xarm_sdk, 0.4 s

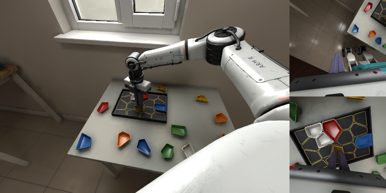R 508 -201 34, -9 -2 -100, -88 -47 9, 10. L 325 297 321, 0 0 -100, 0 -100 0, 0. Base. Head -28 46. Camera 141 -38 516, 62 -33 -72, -47 -88 0
right.set_servo_cartesian([508.0, -200.6, 33.5, 175.0, 1.5, -61.7])
right.set_gripper_position(63)
left.set_servo_cartesian([325.3, 296.7, 321.2, 179.9, -0.1, 0.0])
left.set_gripper_position(0)
base.move(0.0, 0.0, 0.0)
head.move(-27.9, 45.9)

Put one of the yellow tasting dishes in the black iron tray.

right.set_servo_cartesian([508.0, -200.6, 31.5, 174.9, 1.5, -61.7])
right.set_gripper_position(30)
left.set_servo_cartesian([325.7, 296.7, 321.0, 179.9, 0.0, 0.0])
left.set_gripper_position(2)
base.move(-0.2, 0.1, 0.0)
